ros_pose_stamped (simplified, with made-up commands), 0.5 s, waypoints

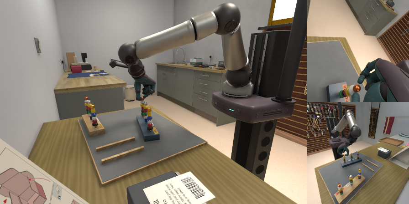R 546 -41 120, 0 0 -100, -69 -73 -1, 11, tips 17 28 108, 18 64 108, 7 44 67, -10 42 59, -22 41 53. Base. Camera 704 667 334, -27 -92 -30, -96 29 -2
pose: {position: {x: 0.5463, y: -0.0411, z: 0.1204}, orientation: {x: -0.929, y: 0.369, z: -0.001, w: 0.003}}
gripper: {position: 0.0115}
thumb: {thumb_x: 0.0175, thumb_y: 0.0277, thumb_z: 0.1078}
index: {index_x: 0.0177, index_y: 0.0641, index_z: 0.1083}
middle: {middle_x: 0.0068, middle_y: 0.0442, middle_z: 0.0667}
ring: {ring_x: -0.0098, ring_y: 0.0415, ring_z: 0.0586}
little: {little_x: -0.0217, little_y: 0.0407, little_z: 0.0529}
base: {forward: 0.0000, left: 0.0000, turn_left: 0.000}

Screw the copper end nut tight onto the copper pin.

pose: {position: {x: 0.5478, y: -0.0441, z: 0.1208}, orientation: {x: -0.980, y: -0.201, z: -0.001, w: 0.001}}
gripper: {position: 0.0124}
thumb: {thumb_x: 0.0175, thumb_y: 0.0281, thumb_z: 0.1066}
index: {index_x: 0.0171, index_y: 0.0672, index_z: 0.1078}
middle: {middle_x: 0.0058, middle_y: 0.0437, middle_z: 0.0733}
ring: {ring_x: -0.0097, ring_y: 0.0392, ring_z: 0.0643}
little: {little_x: -0.0207, little_y: 0.0397, little_z: 0.0582}
base: {forward: 0.0000, left: -0.0001, turn_left: 0.000}
